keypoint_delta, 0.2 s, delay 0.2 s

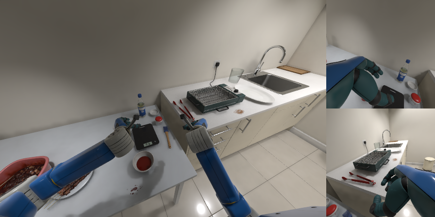R 140 427 414, -34 67 66, 89 -1 46, 18, tips 17 23 107, 17 70 108, 6 43 74. L -158 417 413, 36 61 70, 89 0 -46, 59, tips 15 -10 125, 21 -84 126, 4 -84 125. Base. Head -3 38. Camera 1479, 0 62 79, 100 0 0

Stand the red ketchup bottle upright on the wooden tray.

R500500500496500497504500502t500500500i500500500m499500500 L500500500504500498496500502t500500500i500500500m500500500 B513603498
